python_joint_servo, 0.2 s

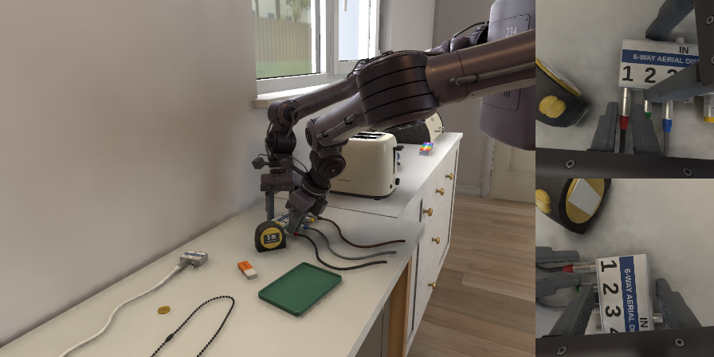R joints 78 28 -96 61 -64 12 64, 590 -126 31, -1 34 -94, 87 -47 -17, 64. L joints 80 10 -106 81 -48 -25 126, 551 -70 31, 41 -22 -88, -48 -88 0, 14. Torso joints 739. Base. Camera 457 796 422, 17 -94 -29, -99 -16 -5
right.servo_j([1.357, 0.480, -1.669, 1.060, -1.117, 0.217, 1.115])
right.gripper.move(0.064)
left.servo_j([1.396, 0.176, -1.852, 1.410, -0.843, -0.436, 2.199])
left.gripper.move(0.014)
torso.move(0.739)
base.move(0.000, 0.000, 0.000)

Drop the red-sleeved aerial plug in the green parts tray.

right.servo_j([1.347, 0.476, -1.671, 1.052, -1.108, 0.216, 1.110])
right.gripper.move(0.024)
left.servo_j([1.378, 0.165, -1.861, 1.384, -0.820, -0.438, 2.181])
